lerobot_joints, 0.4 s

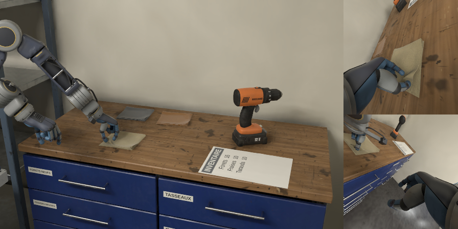R joints -42 8 8 126 -64 20 99, 530 189 1148, 0 18 -98, 98 17 3, 28, tips 13 12 104, 13 67 105, 5 37 63, -9 34 56. L joints 45 28 10 116 -85 12 93, 610 458 1046, -2 -2 -100, -64 -76 3, 10, tips 13 -23 103, 13 -55 104, 5 -37 60, -8 -34 53. Torso joints 631. Camera 1283 -813 1726, -29 88 -38, 95 31 0
{"right_j1.pos": -41.6, "right_j2.pos": 8.3, "right_j3.pos": 8.0, "right_j4.pos": 125.5, "right_j5.pos": -63.8, "right_j6.pos": 20.2, "right_j7.pos": 98.6, "right_grip.pos": 34, "right_thumb_x.pos": 13.0, "right_thumb_y.pos": 11.6, "right_thumb_z.pos": 104.4, "right_index_x.pos": 13.1, "right_index_y.pos": 67.3, "right_index_z.pos": 105.3, "right_middle_x.pos": 5.1, "right_middle_y.pos": 36.6, "right_middle_z.pos": 62.6, "right_ring_x.pos": -8.5, "right_ring_y.pos": 33.7, "right_ring_z.pos": 55.8, "left_j1.pos": 45.5, "left_j2.pos": 27.9, "left_j3.pos": 10.3, "left_j4.pos": 116.1, "left_j5.pos": -84.9, "left_j6.pos": 11.9, "left_j7.pos": 92.9, "left_grip.pos": 12, "left_thumb_x.pos": 12.9, "left_thumb_y.pos": -23.2, "left_thumb_z.pos": 103.0, "left_index_x.pos": 13.4, "left_index_y.pos": -55.0, "left_index_z.pos": 103.7, "left_middle_x.pos": 5.2, "left_middle_y.pos": -36.6, "left_middle_z.pos": 59.7, "left_ring_x.pos": -8.3, "left_ring_y.pos": -33.9, "left_ring_z.pos": 52.9, "t1.pos": 630.8}

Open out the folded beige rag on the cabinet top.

{"right_j1.pos": -41.6, "right_j2.pos": 8.3, "right_j3.pos": 8.0, "right_j4.pos": 125.5, "right_j5.pos": -63.8, "right_j6.pos": 20.2, "right_j7.pos": 98.6, "right_grip.pos": 35, "right_thumb_x.pos": 13.0, "right_thumb_y.pos": 11.5, "right_thumb_z.pos": 104.4, "right_index_x.pos": 13.1, "right_index_y.pos": 67.5, "right_index_z.pos": 105.3, "right_middle_x.pos": 5.1, "right_middle_y.pos": 36.6, "right_middle_z.pos": 62.7, "right_ring_x.pos": -8.6, "right_ring_y.pos": 33.7, "right_ring_z.pos": 56.1, "left_j1.pos": 45.7, "left_j2.pos": 28.1, "left_j3.pos": 10.5, "left_j4.pos": 115.7, "left_j5.pos": -84.1, "left_j6.pos": 12.0, "left_j7.pos": 92.0, "left_grip.pos": 19, "left_thumb_x.pos": 12.4, "left_thumb_y.pos": -19.7, "left_thumb_z.pos": 104.7, "left_index_x.pos": 12.7, "left_index_y.pos": -59.7, "left_index_z.pos": 105.4, "left_middle_x.pos": 5.2, "left_middle_y.pos": -35.6, "left_middle_z.pos": 61.6, "left_ring_x.pos": -8.3, "left_ring_y.pos": -33.9, "left_ring_z.pos": 55.4, "t1.pos": 630.9}
